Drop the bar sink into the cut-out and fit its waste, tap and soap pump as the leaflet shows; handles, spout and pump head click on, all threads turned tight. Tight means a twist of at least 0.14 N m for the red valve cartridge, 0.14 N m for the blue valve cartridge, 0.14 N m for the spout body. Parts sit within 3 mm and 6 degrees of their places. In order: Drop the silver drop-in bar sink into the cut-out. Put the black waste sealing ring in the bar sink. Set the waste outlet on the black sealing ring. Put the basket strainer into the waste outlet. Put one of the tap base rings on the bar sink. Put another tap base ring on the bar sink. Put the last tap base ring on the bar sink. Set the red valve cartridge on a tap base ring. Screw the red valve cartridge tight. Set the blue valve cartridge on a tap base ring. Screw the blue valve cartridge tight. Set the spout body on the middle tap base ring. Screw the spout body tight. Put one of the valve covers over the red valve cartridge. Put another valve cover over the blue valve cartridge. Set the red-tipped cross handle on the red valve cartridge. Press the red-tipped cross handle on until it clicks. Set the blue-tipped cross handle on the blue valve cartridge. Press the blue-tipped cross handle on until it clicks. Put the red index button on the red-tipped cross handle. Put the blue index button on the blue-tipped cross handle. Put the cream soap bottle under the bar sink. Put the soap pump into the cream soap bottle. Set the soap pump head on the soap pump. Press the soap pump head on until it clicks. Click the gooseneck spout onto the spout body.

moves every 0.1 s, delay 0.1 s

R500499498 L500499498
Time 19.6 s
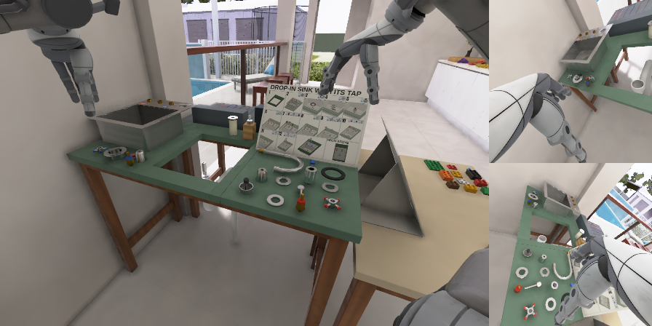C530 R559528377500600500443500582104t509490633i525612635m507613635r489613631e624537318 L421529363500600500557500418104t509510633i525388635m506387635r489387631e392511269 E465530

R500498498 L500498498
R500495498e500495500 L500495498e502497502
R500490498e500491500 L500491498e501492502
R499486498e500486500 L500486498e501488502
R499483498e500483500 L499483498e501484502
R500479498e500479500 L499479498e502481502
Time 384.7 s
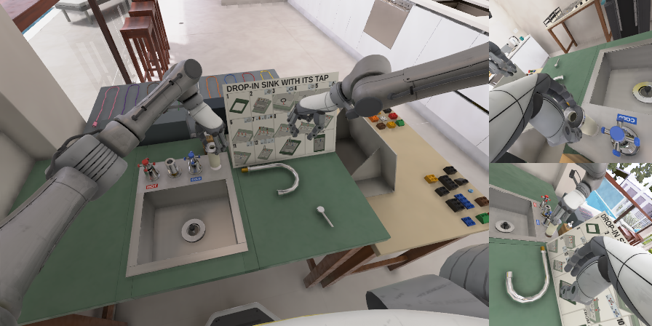C550 R545614374501600501412500547028t515529634i525572635m507573636r489543571e623517312 L472634380500600500416500554042t513481634i526423635m507423635r489453560e424583315 E488550

Lt500483497
L500502498t500483497e503495502
L501507498t500483497e505495504
L501514498500500501500t500482497e508496503
L500522498t500482497e510499502
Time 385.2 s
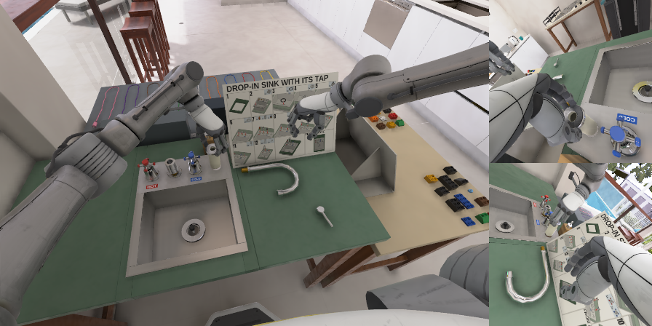C550 R546614374500600501412500547028t515529634i525572635m507573636r489543571e623517312 L473637380500600500416500554042t513481634i526423635m507423635r489453560e424582316 E488550

L499526499t500482497
L499527499t500483497
L499527498t500483497
L499527497t500483497
L500522497t500482497
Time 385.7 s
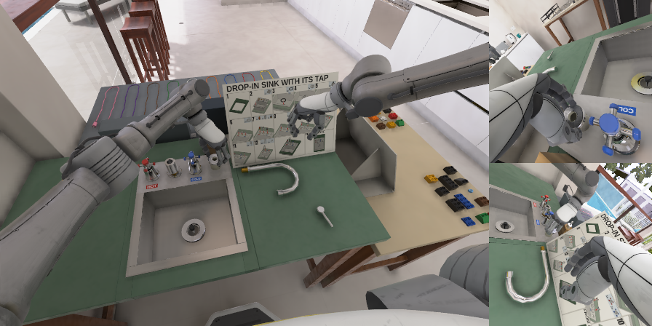C550 R545614374500600501412500547028t515529634i525572635m507573636r489543571e623517312 L473651380499600499416500554042t513481634i526423635m507423635r489453560e429584316 E488550

L500514497t500482497
L499507497t500482497
L499502497t500483497
Lt500482497i499508499m499508498
Lt500482497
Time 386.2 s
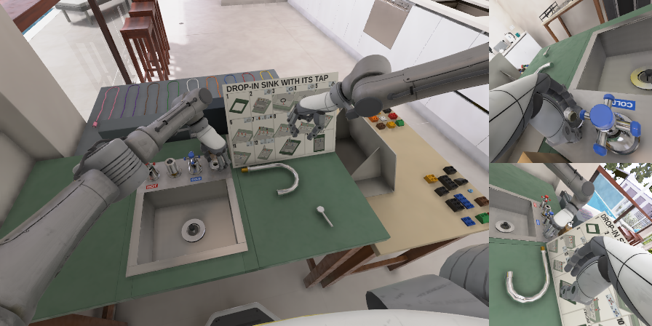C550 R545614374500600501412500547028t515529634i525572635m507573636r489543571e623517312 L473657381499600500416499554042t513481634i526423635m507423635r489453560e434586316 E488550

Lt500482497
Lt500491499i499504499m500504499
Lt500501500i500500499m501500500
Li500499500
Lm500499500
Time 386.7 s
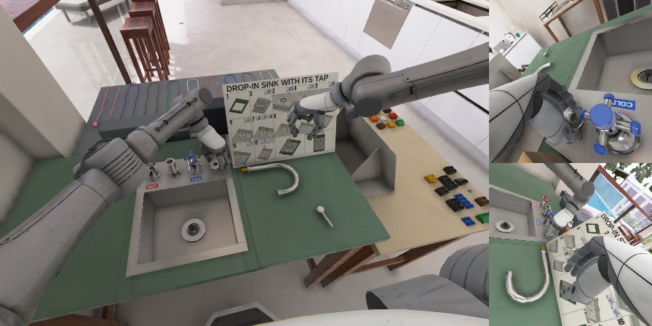C550 R545614374500600501412500547028t515529634i525572635m507573636r489543571e623517312 L473657381499600500416500554044t513483634i526423635m507423635r489453560e434586316 E488550

Lt500499500i500499500m500498500
Lt500500499i500498500m500498500
Lt499504500i500493500m500493500r500500501
Lt499506499i500489500m500489500r500502505
Lt499504500i500487500m500488500r500503507
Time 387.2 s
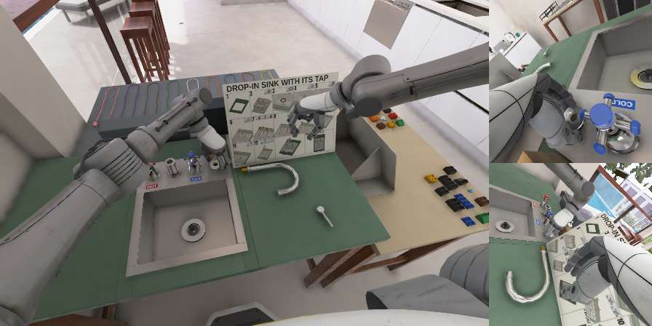C550 R545614374500600501412500547028t515529634i525572635m507573636r489543571e623517312 L473657381499600500416499554049t513485634i526421635m507419635r489453560e434586316 E488550

Lt500500501i499489500m500491500r500503507
Lt500497501m500494501r500501506
Lm500497501r500501504
Lt500496500m500497501r500500503
Lt501490499i500505500m500503500r500501500
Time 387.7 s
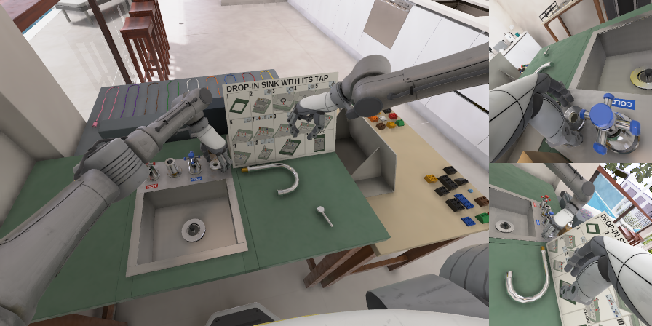C550 R545614374500600501412500547028t515529634i525572635m507573636r489543571e623517312 L473657381499600500416499554062t512487635i525408635m507410635r489456570e434586316 E488550

Lt501484498i500510500m500507500r500500497
L499495497t500488498i500508500m500506500
L499487497t499500500i500500501m500500501r500500499
L501474497500495500500t498511500i501491500m500492500r500500503
L500459496500488500500t497515500i501490500m500490500
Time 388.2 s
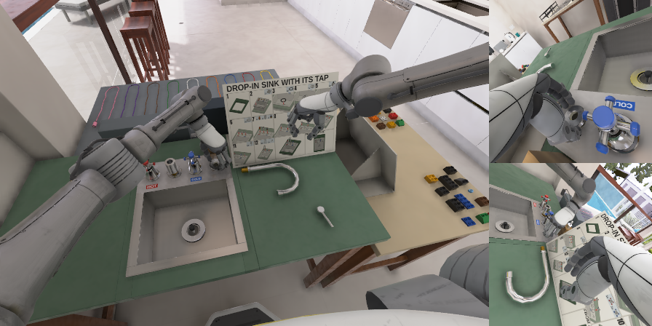C550 R545614374500600500412500547028t515529634i525572635m507573636r489543571e623517312 L473654380499600500416499554048t514478634i525414635m507414635r489457568e433586315 E488550

L498448497500479499500t498513500e456499492
L498445498500470499500i500497500
L498447500500462499500
L498452502500457499500
L497456506500456499500
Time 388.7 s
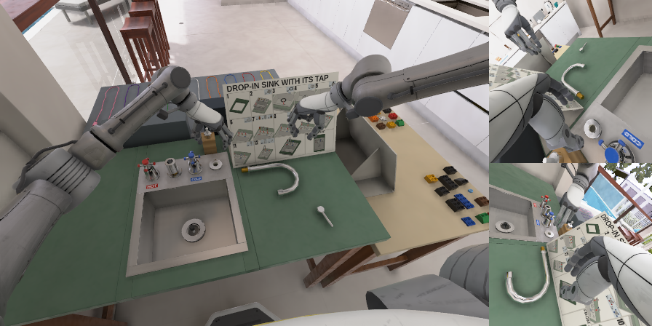C550 R546614374500600501412500547028t515529634i525572635m507573636r489543571e624517312 L473628381498600500400498506072t511493634i526405635m507405635r489457571e410587310 E488550

L495458509501455499500
L492468518501455499500
L488486530501457499500
L485506538501463499500
L485524537501471500500
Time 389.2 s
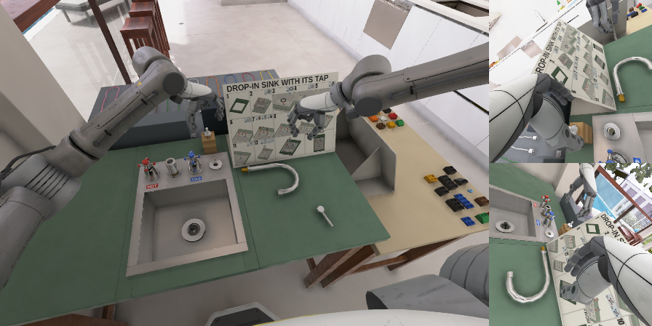C550 R546614374500600501412500547028t515529634i525572635m507573636r489543571e624517313 L469614392500600500426499432072t511493634i526405635m507405635r489457571e401587306 E488550

L489530527501481500500
L493525514501490500500
L497516504501495501500
L498507499501498501500
hold
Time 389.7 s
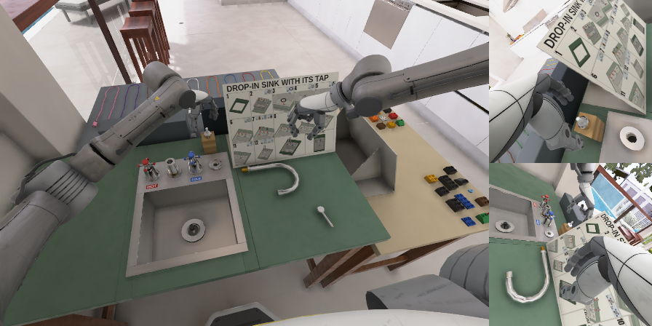C550 R546614374500600501412500547028t515529634i525572635m507573636r489543571e623517312 L465625401500600499446499416072t511493634i526405635m507405635r489457571e407592306 E488550

hold
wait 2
L499506499t500497500i500502500m500502500
L499514500t501494500i500506500m500505500
L499522500t501491500i500509500m500509500
L499526500t502489500i500511500m500510500
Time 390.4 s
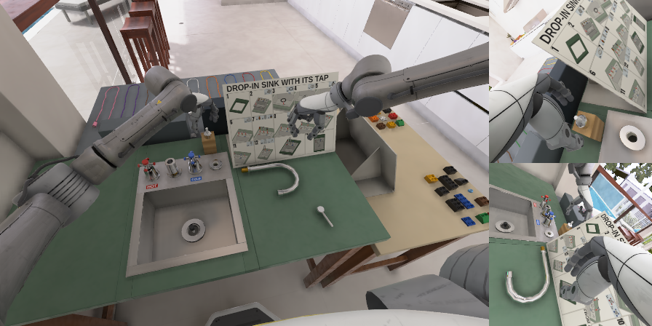C550 R546614374500600501412500547028t515529634i525572635m507573636r489543571e623517312 L465629402500600500446500416068t512491634i526407635m507407635r489457571e408594306 E488550

L500523499501500499500t502489500i500511500m500511500
L499516499t502490500i500511500m500511500
L499508498t501491500i500511500m500511500
Lt501491500i500511500m500511500
Lt501491500i500511500m500511500
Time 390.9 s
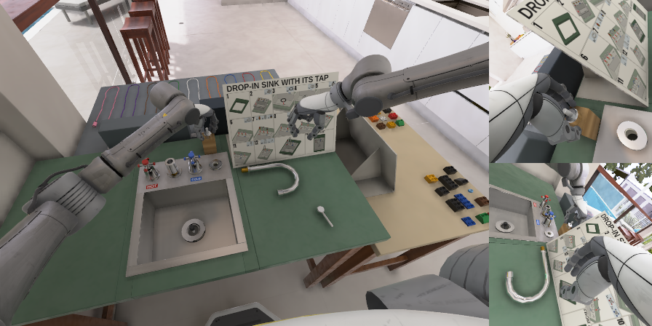C550 R546614374500600501412500547028t515529634i525572635m507573636r489543571e623517312 L465639402500600500445501416036t514476634i526424635m507423635r489457571e410598304 E488550

Lt501491500i500505500m500504500
Lt500501500i500501500m499500500
Lt500496499i499502499m500502499
Lt501491497i499505498m500505498r500500497
Lt501486496i499507498m500507497
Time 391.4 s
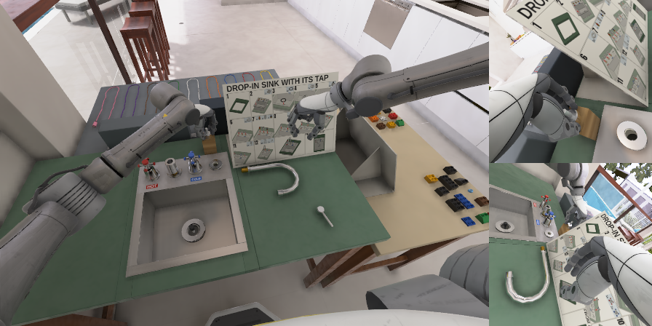C550 R546614374500600501412500547028t515529634i525572635m507573636r489543571e623517312 L465639402500600500446501416024t515471634i526431636m507430635r489457571e410598304 E488550

Lt501487496r500500497
Lt501487497i499508498m500508498r500500497
Lt501487497r500500497
Lt501487497r500500497
Lt501486496r500499497
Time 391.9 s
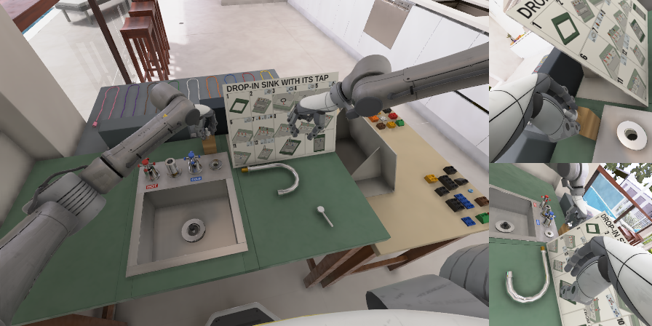C550 R546614374500600501412500547028t515529634i525572635m507573636r489543571e623517312 L465639402500600501446501416022t515470634i526433635m507431635r489457566e410598304 E488550

L499496499t501486496m499506497r500499497
L499490499t501486496r500499497
L500480499t501486496
L500469498t501486497r500499498
L499459497500501500500t501486497
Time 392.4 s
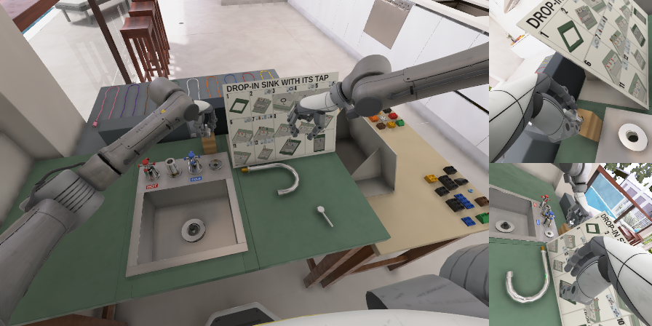C550 R546614374500600501412500547028t515529634i525572635m507573636r489543571e623517312 L465633402500600501446501416022t515470634i526433635m506431635r489455562e409597304 E488550

L500452496500504500500t501486497r500498499
L503459487500513500500t501486496
L508478472499527500500t501486496
L509495465499538500500t501486496
L508504467499543500500t501486496
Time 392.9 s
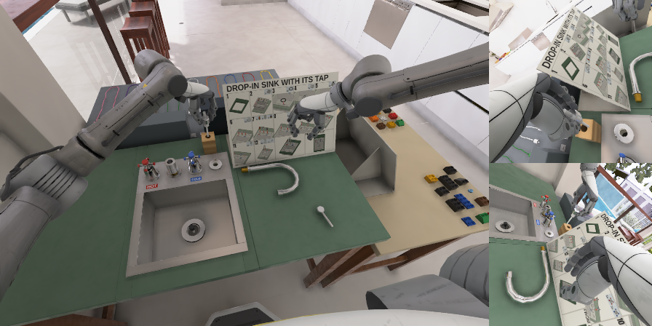C550 R546614374500600501412500547028t515529634i525572635m507573636r489543571e623517312 L468616394500600501425500434022t515470634i526433635m506431635r489453560e404588307 E488550

L508509473499544500500t500486496
L507513476499545500500t500486496
L506521479499544499500t500486496
L505532483499541499500t500486496
L503534488499531500500t500486496
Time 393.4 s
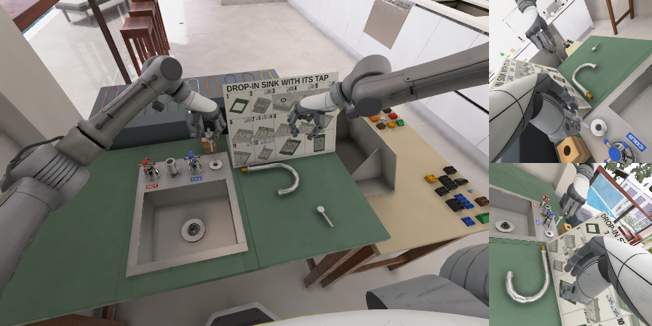C550 R546614374500600501412500547028t515529634i525572635m507573636r489543571e623517312 L471624382500600501400500508022t515470634i526433635m506431635r489453560e406584309 E488550

L501528493499518500500t500486496m500506498
L500516497500507500500t500486496
Lt500486496
L498501498t500486497
Lt500487497
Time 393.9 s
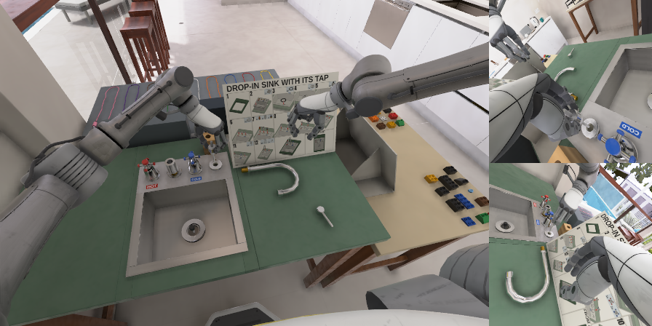C550 R546614374500600501412500547028t515529634i525572635m507573636r489543571e623517312 L472634380500600500405500531022t515470634i526433635m507431635r489453560e414585312 E488550

Lt500487497
L500501499t500486496
L501505499499500499500t500486496
L501512499t500486496
L500519499t500486496
